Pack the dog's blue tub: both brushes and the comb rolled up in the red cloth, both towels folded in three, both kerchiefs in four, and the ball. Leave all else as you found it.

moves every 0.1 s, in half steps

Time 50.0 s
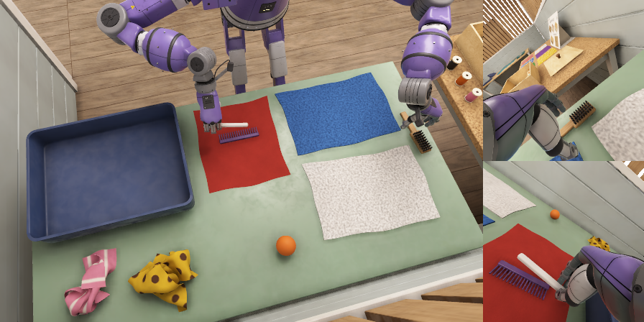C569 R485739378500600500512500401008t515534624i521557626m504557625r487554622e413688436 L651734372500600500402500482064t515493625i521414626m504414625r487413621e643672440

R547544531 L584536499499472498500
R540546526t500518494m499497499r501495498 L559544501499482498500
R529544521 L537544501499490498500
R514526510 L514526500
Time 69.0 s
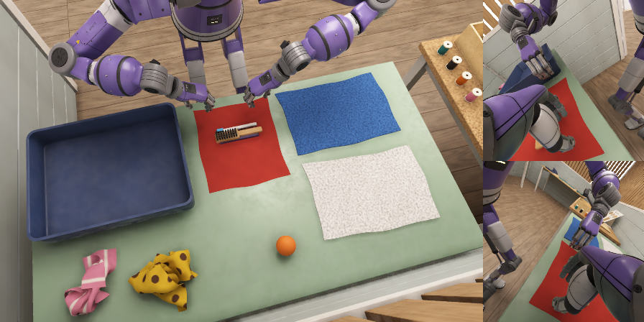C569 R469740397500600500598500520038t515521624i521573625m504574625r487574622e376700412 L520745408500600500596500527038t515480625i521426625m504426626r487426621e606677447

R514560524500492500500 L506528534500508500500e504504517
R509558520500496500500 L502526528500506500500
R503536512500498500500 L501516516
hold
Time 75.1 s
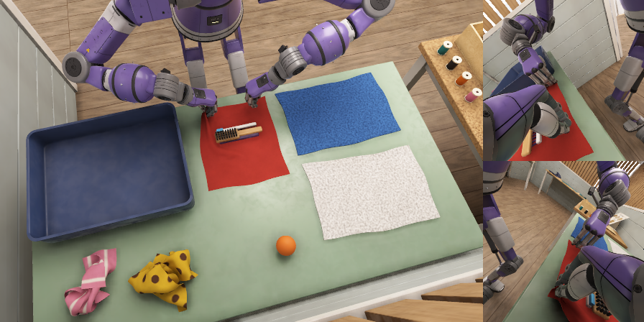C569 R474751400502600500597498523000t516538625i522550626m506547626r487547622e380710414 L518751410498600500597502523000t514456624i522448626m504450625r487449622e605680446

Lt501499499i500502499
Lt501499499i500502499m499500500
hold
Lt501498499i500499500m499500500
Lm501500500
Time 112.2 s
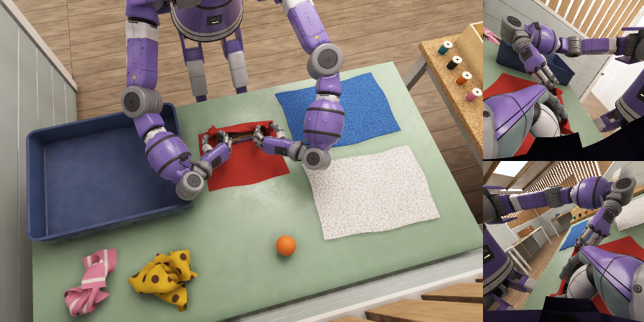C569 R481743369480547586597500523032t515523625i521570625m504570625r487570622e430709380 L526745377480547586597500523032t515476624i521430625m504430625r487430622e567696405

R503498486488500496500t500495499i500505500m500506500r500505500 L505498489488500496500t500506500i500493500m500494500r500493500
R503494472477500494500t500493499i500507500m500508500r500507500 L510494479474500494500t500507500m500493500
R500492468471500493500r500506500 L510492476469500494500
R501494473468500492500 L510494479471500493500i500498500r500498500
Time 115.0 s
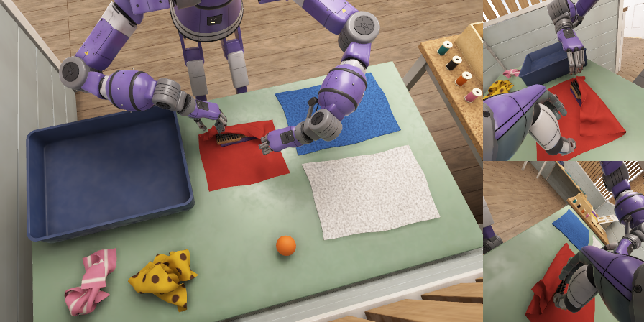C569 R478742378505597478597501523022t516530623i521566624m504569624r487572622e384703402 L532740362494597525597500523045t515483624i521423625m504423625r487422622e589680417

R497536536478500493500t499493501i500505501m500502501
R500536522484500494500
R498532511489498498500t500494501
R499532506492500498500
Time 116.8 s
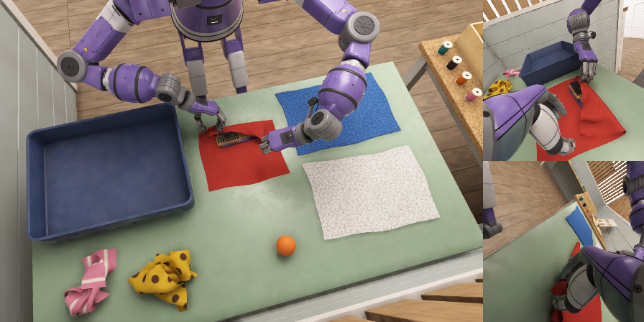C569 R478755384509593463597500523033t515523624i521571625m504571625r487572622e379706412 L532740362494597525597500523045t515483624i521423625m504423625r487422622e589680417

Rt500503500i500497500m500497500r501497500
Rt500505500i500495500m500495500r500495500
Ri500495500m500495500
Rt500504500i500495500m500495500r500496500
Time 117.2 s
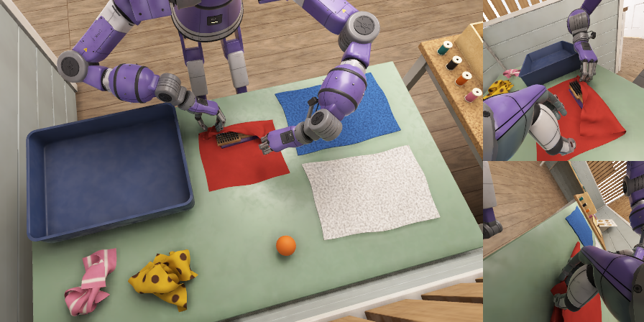C569 R478755384509593463597499523024t515527624i521567625m504567625r487568621e379706412 L532741362494597525597500523045t515483624i521423625m504423625r487422622e589680417

Rt500503500i500495500m500495500r500496500
Rt500503500i500495500m500495500r500496500
Rt500504500i500494500m500495500r500496501
Ri500494500m500495500r501496501
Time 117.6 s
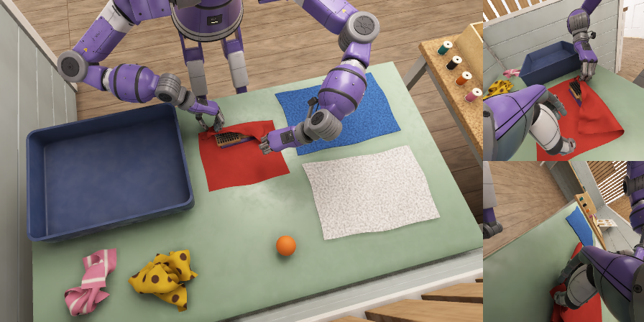C569 R478755385509593463597500523014t515531624i521560626m504560626r487563621e379706412 L532740362494597525597500523045t515483624i521423625m504423625r487422622e589680417

Rt500504500i500494500m500494500r501496501
Rt500504500i500494500m500494500r500495500
Rt500504500i500494500m500494500r500495500
Rt500504500i500494499m500494499r500495500
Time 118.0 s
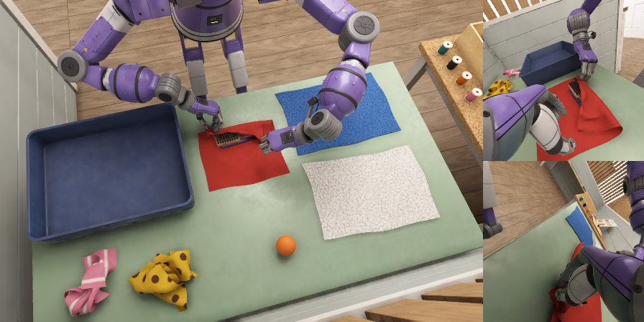C569 R478755385509593463597500523002t515536624i521553626m504553626r487557621e379706412 L532740362494597525597500523045t515483624i521423625m504423625r487422622e589680417

Rt500504500i500493498m500494499r500495500
Rt500504500m500495500r500495500
Rt500506500i500496499r500495500
Rt500507500r500495500
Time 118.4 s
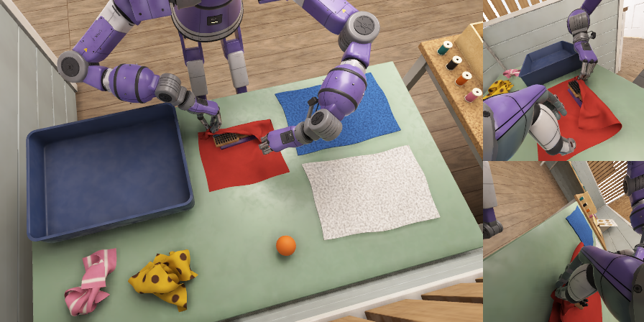C569 R478755385509593464597500523000t515537625i522550626m504547626r487550621e379706412 L532740362494597525597500523045t515483624i521423625m504423625r487422622e589680417

Ri499498499
Rt501517494i498490496m501495497
Rt503530486i497483492m501491494
Rt505539479i497478489m501488493
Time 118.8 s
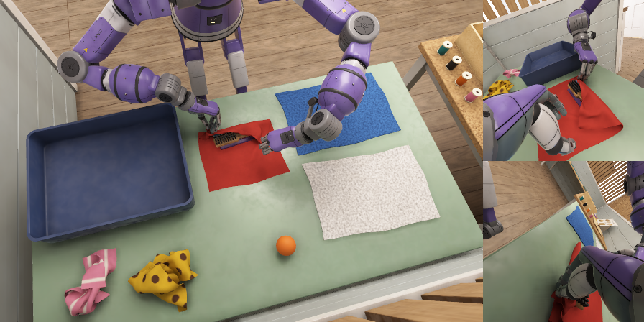C569 R478755385509593464597500523000t515539625i521548625m504548626r487547621e379706412 L532740362494597525597500523045t515483624i521423625m504423625r487422622e589680417

hold
Rt504535481
hold
hold
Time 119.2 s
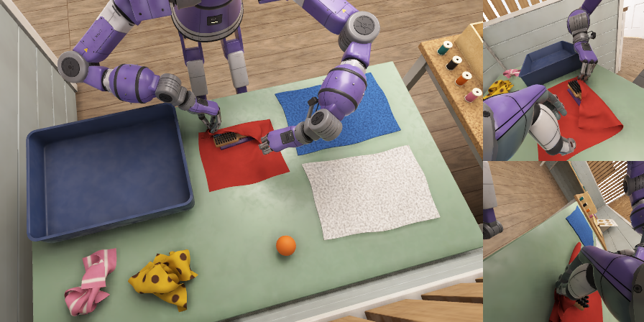C569 R478755385509593464597500523000t515543624i522550626m505549627r487547621e379707412 L532740362494597525597500523045t515483624i521423625m504423625r487422622e589680417

R497500499
hold
hold
hold
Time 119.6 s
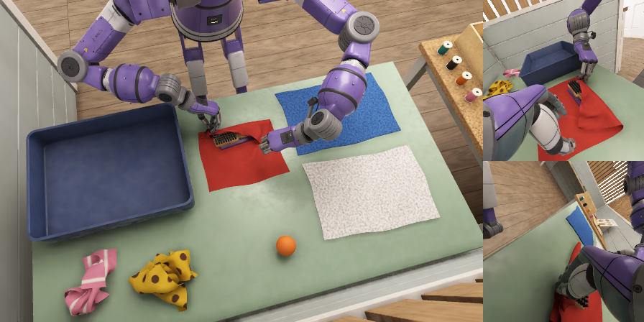C569 R478755385509593464597500523000t515543624i522550626m505550627r487547621e379706412 L532740362494597525597500523045t515483624i521423625m504423625r487422622e589680417

hold
hold
hold
hold
Rt505533482
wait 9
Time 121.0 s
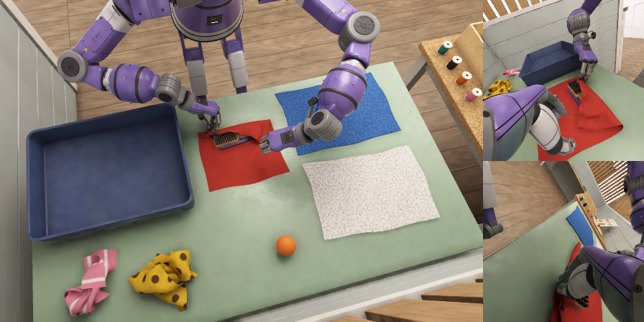C569 R478755385509593464597500523000t515544624i522550626m505550627r487547621e379706412 L532740362494597525597500523045t515483624i521423625m504423625r487422622e589680417

hold
hold
hold
hold
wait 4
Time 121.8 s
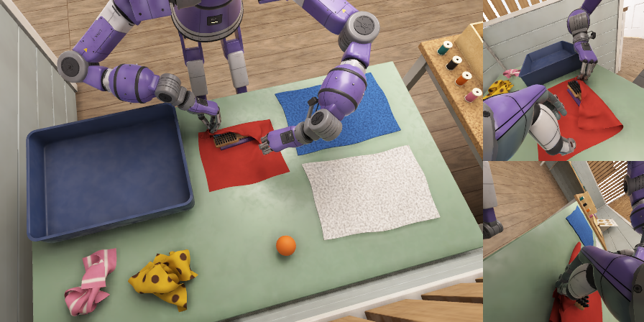C569 R478755384509593464597500523000t514544624i522550626m505550628r487547621e379706412 L532740362494597525597500523045t515483624i521423625m504423625r487422622e589680417

hold
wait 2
R499492503t504528485i497481491m500489493r500503501
R498482504t502508495i498500499m499503497r499513502
R495476503t501483501i499517501m500519498r499523502
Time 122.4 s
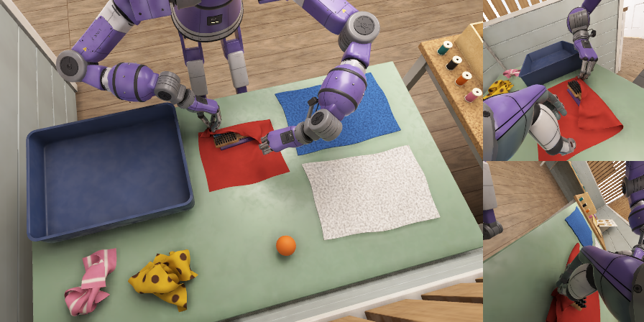C569 R477752385509593463597500523000t514544623i521553626m503554626r487555623e379706412 L532740362494597525597500523045t515483624i521423625m504423625r487422622e589680417

R496476501503500501500t501473502i501523500m501522499r500523500
R494474494512500504500t502471501i500523498m501519499r501514499
R489472488523500506500t500486500i500511499m500509500r501508498
R490472485531500506500t500497500
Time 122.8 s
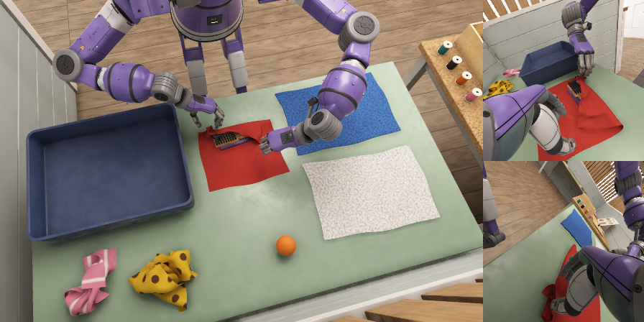C569 R475747384506597475597500523044t515517624i521576625m504575625r487575622e379702409 L532741362494597525597500523045t515483624i521423625m504423625r487422622e589680417

R491474487531500506500e515482468
R494484492521500505500i500499500 Le499492496
R498494497
hold
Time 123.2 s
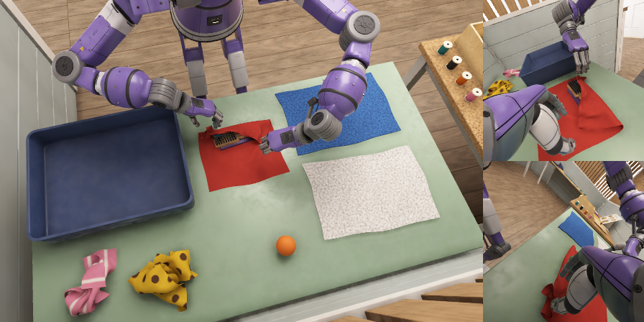C569 R474744383503599487597500523042t515518625i521575625m504576626r487576621e380700404 L532741362494597525597500522045t515483624i521423625m504423625r487422622e589679417

hold
hold
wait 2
R501514512494500499500
R499528520491500497500
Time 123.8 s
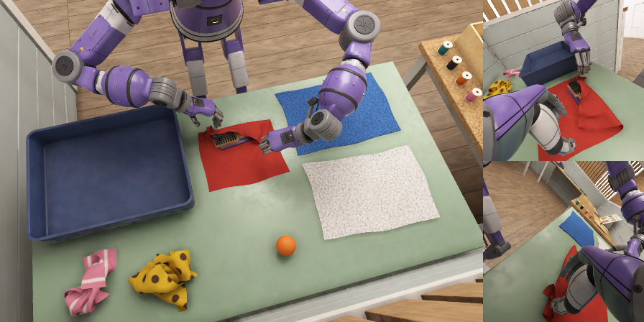C569 R474745384503599485597500523042t515518625i521575625m504576626r487576621e380700405 L532741362494597525597500523045t515483624i521423625m504423625r487422622e589679417

R497532521491500497500
R498532516492500498500
R500526507
R501520502
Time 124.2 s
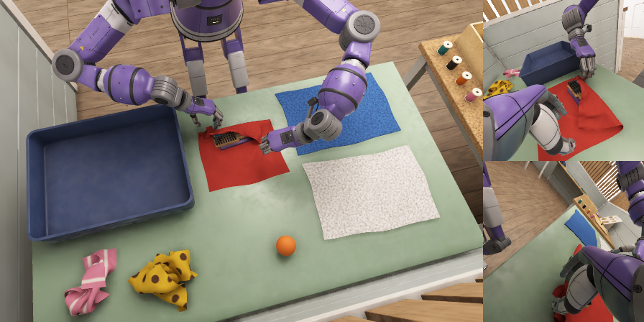C569 R474752387505598480597500523042t515518625i521575625m504576626r487576621e378702409 L532740362494597525597500523045t515483624i521423625m504423625r487422622e589679417

R500518500
R500518500
R501518497
R501516494
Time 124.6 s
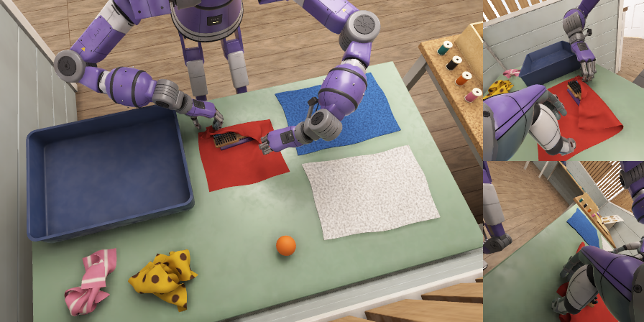C569 R474756386505598480597500523042t515518625i521575625m504576626r487576621e379703409 L532740362494597525597500523045t515483624i521423625m504423625r487422622e589679417

hold
R499504498
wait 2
Rt500507500i500496501m500494500r500496500
hold
Ri500495500m500494499r500496500
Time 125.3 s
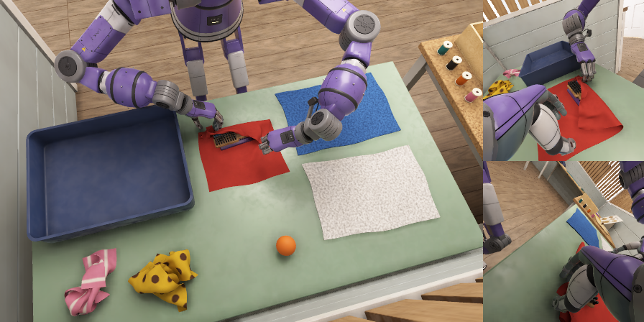C569 R475756386506598480597499523034t515523625i521573626m504571626r487573621e379704409 L532740362494597525597500523045t515483624i521423625m504423625r487422622e589679417

Rt500506500i500493500m500494500r500496500
Rt500506500i500492500m500495500r500496500
Rt500506499i500493499m500495500r500496500
Rt500505500i500490499m500495500r500496500
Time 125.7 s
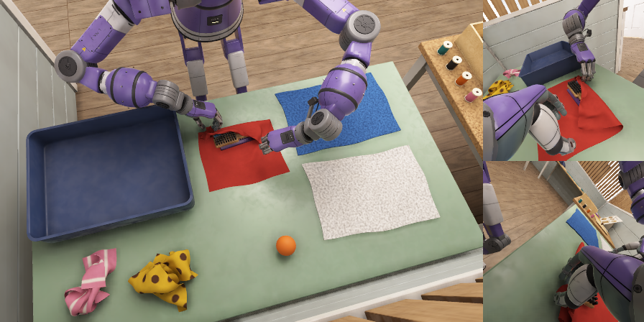C569 R475756386506598480597499523022t515530625i521569626m504565625r487568621e379704409 L532740362494597525597500523045t515483624i521423625m504423625r487422622e589679417

Rt500505500m500495500r500496500
Ri500494500m500495500r500496500
Rt500505500i500492500m500495500r500496500
Rt500505500i500492499m500495500r500496500
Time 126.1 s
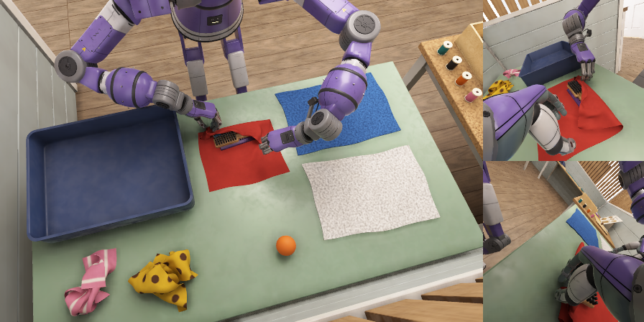C569 R475756386506598480597499523011t516535625i521564627m504558626r487563621e379704409 L532740362494597525597500523045t515483624i521423625m504423625r487422622e589679417

Rt499505500i500490499m500495500r500496500
Rt499505500i500490499m500494500r500496500
Rt500506500i500492500m500494500r500496500
Rt500507499i500491498m500494499r500496500
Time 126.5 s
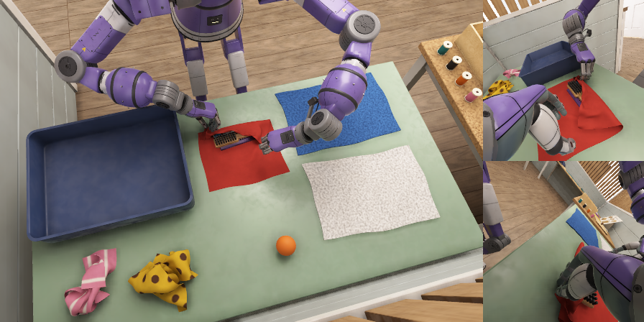C569 R475756386506598480597499523000t515541625i521556627m504551626r487558621e379704409 L532740362494597525597500523045t515483624i521423625m504423625r487422622e589679417

Ri500491497m500495499r500496500
Rt501507497m500497498r500493500
Rt502520491i499486494m501494496r500491500
Rt504532484i498480491m501491495
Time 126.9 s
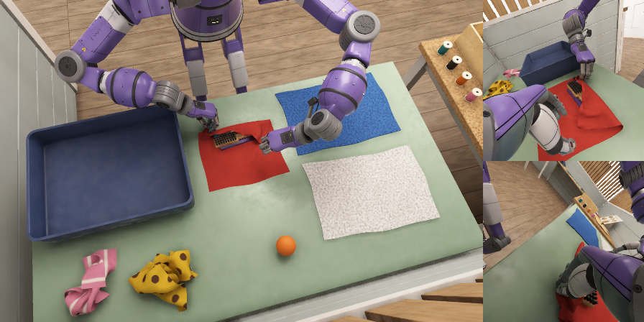C569 R475756386505598480597499523000t515544624i522552626m504549625r487550622e379704409 L532740362494597525597500523045t515483624i521423625m504423625r487422622e589679417

Rt504533481i497478489m501490494
Rm501490495
hold
Rt505530483
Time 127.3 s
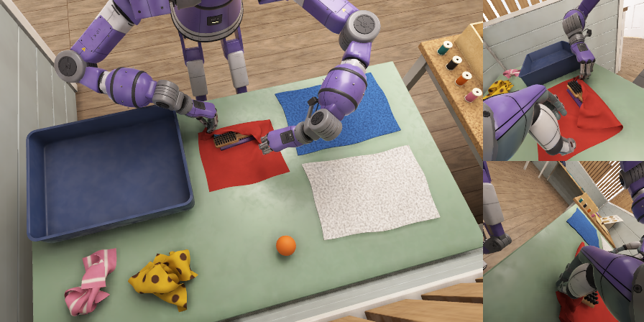C569 R475756386505598480597500523000t515547623i521552626m506548625r487547621e379704409 L532740362494597525597500523045t515483624i521423625m504423625r487422622e589679417

hold
hold
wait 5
R498496501t504526486i498481491m499494496r500502501
R498486501t502507495i499496497m498506499r500509501
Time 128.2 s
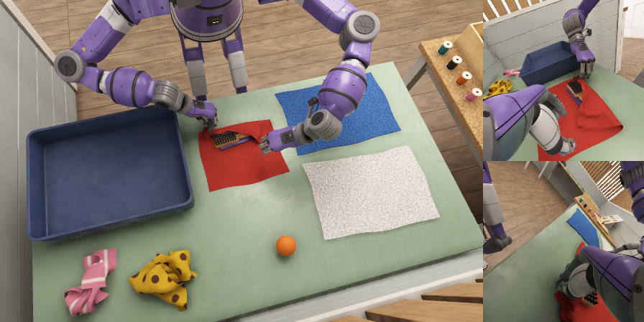C569 R474755387505598480597500523000t515547623i521553626m506547624r487548622e379703409 L532741362494597525597500523045t515483624i521423625m504423625r487422622e589679417

R500474500502506499500t500483501i500513500m498520501r499519501
R502470499504514495500t500474502i500517500m499522503r500520500
R503476498507522493500t500476503i500516500m500514501r501513499
R504482495509530492500m500508500r501508499
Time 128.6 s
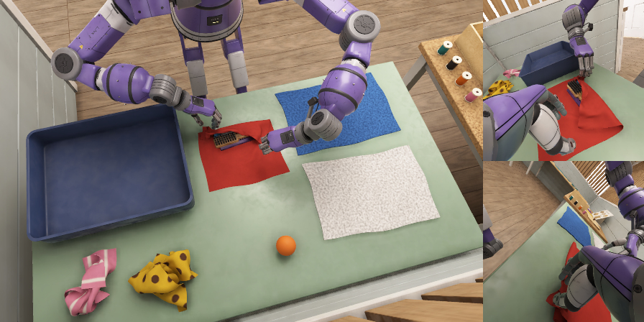C569 R475750386506598483599496510030t515524625i521570626m504567626r488569622e377702410 L532740362494597525597500523045t515483624i521423625m504423625r487422622e589679417

R503486493509532492500
R501490494509532489500
R504494495509532489500
R504496495509532492500
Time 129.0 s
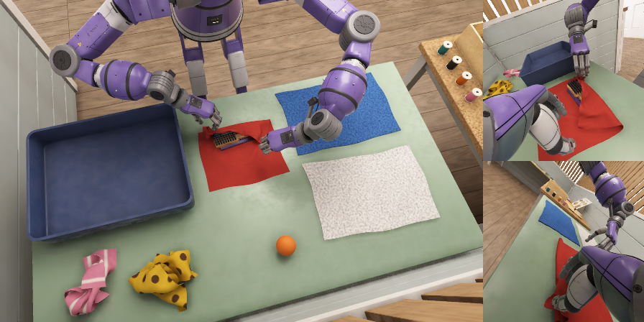C569 R476748385510599488598488485035t515522625i521572626m504571626r488572621e376702413 L532740362494597525597500523045t515483624i521423625m504423625r487422622e589679417

R503496493509532492500
R503496493508532490500
R504496495508532490500
R504498495509530492500
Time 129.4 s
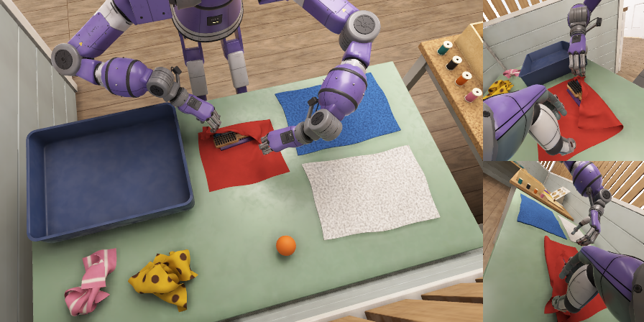C569 R476747384514599491591483461035t515522625i521572626m504571626r488572621e375704416 L532740362494597525597500523045t515483624i521423625m504423625r487422622e589679417

R502500496506518494500
hold
hold
hold
R499502503499486503500
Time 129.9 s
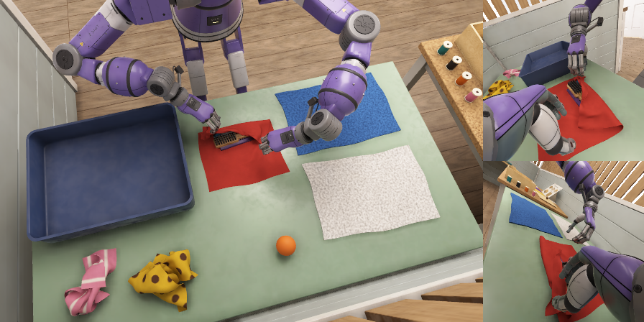C569 R477747384516598492588482456035t515522625i521572626m504571626r488572621e375705417 L532740362494597525597500523045t515483624i521423625m504423625r487422622e589679417

R501502504499472503500
R501502504501468502500
R501500504501468502500
R499500506501468502500
